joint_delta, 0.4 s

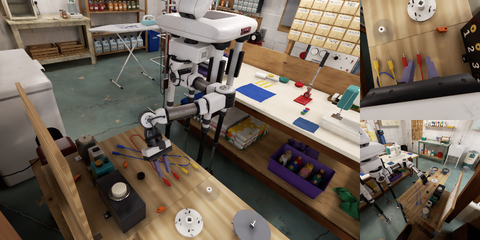R joints -76 97 94 107 114 95 -110, 710 299 64, 10 51 -85, 98 -19 0, 29. Torso joints 614. Base. Camera 1139 639 710, -68 -46 -58, -61 79 9

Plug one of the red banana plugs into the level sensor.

R498498503499503497502500
